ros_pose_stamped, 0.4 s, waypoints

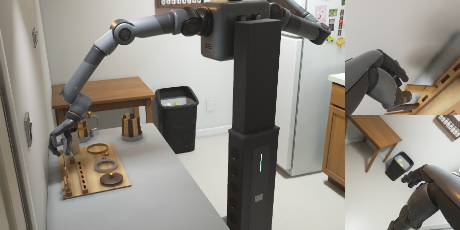R 374 -478 1343, 0 0 -100, 100 0 0, 96, tips 17 -13 122, 29 106 123, 6 107 125, -18 107 121. L 140 807 950, -41 8 -91, -19 -98 0, 19, tips 17 -29 124, 25 -64 125, 6 -65 125, -13 -41 66. Base. Camera -1296 1072 1603, 82 -45 -34, -49 -87 -3
right_pose: {position: {x: 0.3736, y: -0.4775, z: 1.3425}, orientation: {x: -0.707, y: -0.707, z: 0.000, w: 0.000}}
right_gripper: {position: 0.0960}
right_thumb: {thumb_x: 0.0168, thumb_y: -0.0127, thumb_z: 0.1219}
right_index: {index_x: 0.0291, index_y: 0.1060, index_z: 0.1235}
right_middle: {middle_x: 0.0056, middle_y: 0.1070, middle_z: 0.1246}
right_ring: {ring_x: -0.0180, ring_y: 0.1068, ring_z: 0.1211}
left_pose: {position: {x: 0.1404, y: 0.8073, z: 0.9500}, orientation: {x: -0.972, y: 0.092, z: 0.215, w: 0.019}}
left_gripper: {position: 0.0187}
left_thumb: {thumb_x: 0.0166, thumb_y: -0.0294, thumb_z: 0.1236}
left_index: {index_x: 0.0251, index_y: -0.0645, index_z: 0.1248}
left_middle: {middle_x: 0.0056, middle_y: -0.0647, middle_z: 0.1247}
left_ring: {ring_x: -0.0131, ring_y: -0.0405, ring_z: 0.0664}
base: {forward: 0.0000, left: 0.0000, turn_left: 0.000}

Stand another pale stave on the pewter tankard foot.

right_pose: {position: {x: 0.3735, y: -0.4781, z: 1.3418}, orientation: {x: -0.707, y: -0.707, z: 0.000, w: 0.000}}
left_pose: {position: {x: 0.1404, y: 0.8073, z: 0.9380}, orientation: {x: -0.973, y: 0.086, z: 0.215, w: 0.018}}
left_gripper: {position: 0.0063}
left_thumb: {thumb_x: 0.0180, thumb_y: -0.0394, thumb_z: 0.1210}
left_index: {index_x: 0.0250, index_y: -0.0586, index_z: 0.1229}
left_middle: {middle_x: 0.0056, middle_y: -0.0593, middle_z: 0.1229}
left_ring: {ring_x: -0.0131, ring_y: -0.0405, ring_z: 0.0642}
base: {forward: 0.0001, left: 0.0000, turn_left: 0.000}
